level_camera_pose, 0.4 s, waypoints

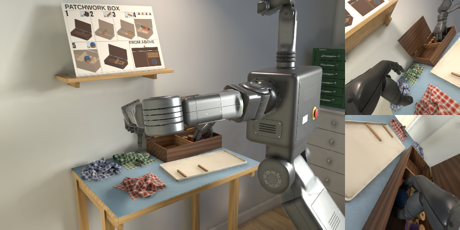R 154 572 1555, -9 99 14, -85 0 -52, 62, tips 15 8 124, 23 85 125, 7 85 125, -10 40 66, -22 39 59. L -140 402 1166, -5 94 33, 12 34 -93, 73, tips 15 -2 125, 24 -90 126, 6 -91 125, -10 -40 66, -21 -39 60. Base. Camera 604, 0 26 97, 100 2 0
R539643639491599514415500448062t500500500i500500500m500500500r500500500l500500500 L465601541495594533512534407073t500500500i500500500m500500500r500500500l500500500 B500500500

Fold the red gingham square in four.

R537610633489599509401490491062l501499500
